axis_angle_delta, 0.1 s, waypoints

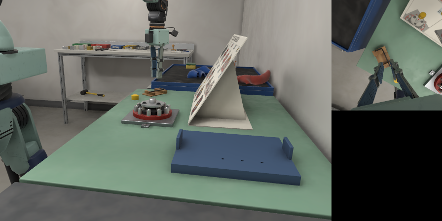R 401 501 947, 0 0 -100, 72 -70 0, 24. Base. Camera 623 -681 1137, -14 95 -29, 99 15 2

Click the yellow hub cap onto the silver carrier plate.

position: -1.5 -2.1 0.5; rotation: -0.02 0.00 -1.00 23.8; gripper: 4.2
base: 0.0 0.0 0.0
